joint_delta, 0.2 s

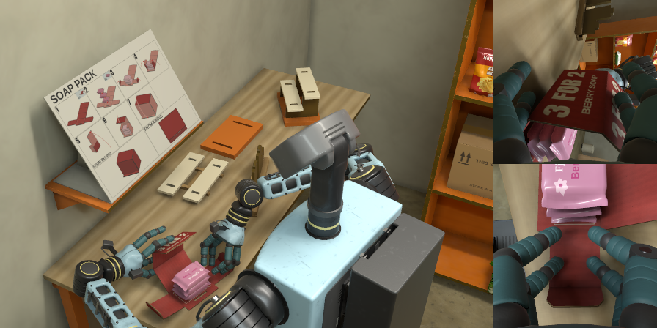R joints 51 54 -74 112 85 -50 53, 415 -67 829, 5 62 -79, 100 -8 0, 25, tips 19 -21 131, 19 21 131, -19 21 131, -19 -21 131. L joints 33 14 -21 66 96 -83 86, 524 22 888, -8 -96 -27, -19 -25 95, 92, tips 19 56 133, 19 -53 133, -19 -54 133, -19 55 133. Torso joints 675. Base. Camera -372 733 2021, 51 -61 -60, -77 -64 -1

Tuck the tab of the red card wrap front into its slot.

R498499499498499502498501t500500500i500499500m500500500r500499500 L450522509602493505388489t500496500i500507501m500509501r500491501 B500500500
